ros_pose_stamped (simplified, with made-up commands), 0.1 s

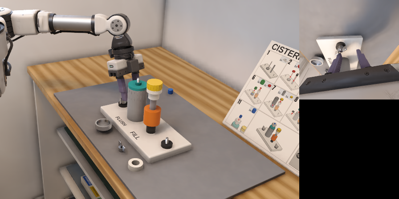R 681 88 70, 8 -30 -95, 98 22 1, 45. Base. Camera 161 -782 595, 50 73 -47, 84 -53 7
pose: {position: {x: 0.6810, y: 0.0876, z: 0.0704}, orientation: {x: 0.619, y: 0.770, z: -0.093, w: 0.125}}
gripper: {position: 0.0451}
base: {forward: 0.0000, left: 0.0000, turn_left: 0.000}

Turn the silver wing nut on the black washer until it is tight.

pose: {position: {x: 0.6682, y: 0.1018, z: 0.0694}, orientation: {x: 0.619, y: 0.770, z: -0.096, w: 0.124}}
gripper: {position: 0.0455}
base: {forward: -0.0002, left: 0.0000, turn_left: 0.000}
